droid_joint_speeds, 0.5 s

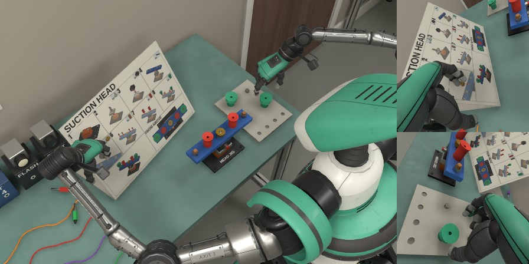R joints 100 74 -95 115 111 -56 -37, 443 -199 948, 0 1 -100, 33 94 0, 42, tips 15 7 124, 15 86 125, 6 43 74, -10 41 66, -22 39 59. L joints 64 61 -23 74 95 -99 -52, 520 419 1052, 1 0 -100, -51 86 0, 65, tips 15 -7 125, 24 -87 126, 7 -87 125, -10 -41 66, -21 -39 59. Torso joints 238. Base. Camera -102 610 2099, 41 -37 -83, -68 -74 -1

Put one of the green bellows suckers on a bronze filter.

[-0.05, -0.03, -0.19, -0.04, -0.05, 0.20, -0.10, 0.64, 0.000, 0.010, 0.000, 0.000, -0.010, 0.000, 0.000, -0.002, 0.004, 0.000, 0.000, 0.001, 0.002, 0.000, 0.000, 0.00, 0.00, 0.00, 0.00, 0.00, 0.00, 0.00, 0.32, 0.000, 0.000, 0.000, 0.000, 0.000, 0.000, 0.000, 0.000, 0.000, 0.000, 0.000, 0.000, 0.000, 0.000, 0.000, 0.000, 0.000, 0.000, 0.000]
